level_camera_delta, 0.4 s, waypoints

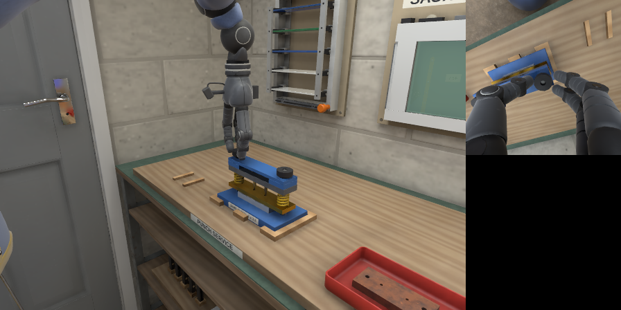R 10 244 743, 0 100 -1, -23 0 97, 36, tips 0 -30 177, 15 28 178, -15 29 178. Camera 1170, -1 34 94, 100 2 0

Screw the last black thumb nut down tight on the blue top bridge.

R502501500501406500501t500500500i500501501m500500500
